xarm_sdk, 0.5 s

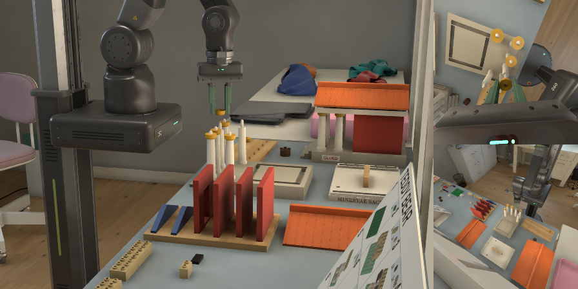R 338 -64 189, 0 0 -100, -91 -41 0, 26. Base. Camera 757 -1552 521, -27 93 -27, 96 27 -1
arm.set_servo_cartesian([337.7, -63.5, 189.0, 179.8, 0.3, -65.9])
arm.set_gripper_position(205)
base.move(0.0, 0.0, 0.0)

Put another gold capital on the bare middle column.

arm.set_servo_cartesian([338.0, -63.4, 178.4, 179.8, 0.1, -65.9])
arm.set_gripper_position(3)
